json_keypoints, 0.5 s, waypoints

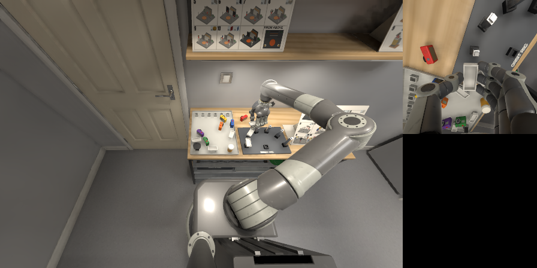R 604 -228 140, -5 -1 -100, -95 -32 5, 26, tips 0 -25 175, 30 24 178, 0 25 178, -30 25 178. Base. Camera 10 156 897, 55 -1 -84, -1 -100 0
{"arm": {"points": [610.0, -227.1, 259.6, 625.7, -220.9, 138.6, 582.2, -235.7, 140.9], "thumb": [0.0, -24.7, 175.2], "index": [30.3, 24.3, 177.8], "middle": [0.0, 24.6, 177.8], "ring": [-30.3, 24.6, 177.7]}, "base": [0.0, 0.0, 0.000]}

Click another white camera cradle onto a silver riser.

{"arm": {"points": [609.0, -276.6, 244.6, 617.1, -273.9, 123.9, 587.9, -283.6, 125.7], "thumb": [0.0, -12.5, 171.0], "index": [30.3, 16.4, 175.2], "middle": [0.0, 17.5, 175.7], "ring": [-30.3, 17.6, 175.7]}}
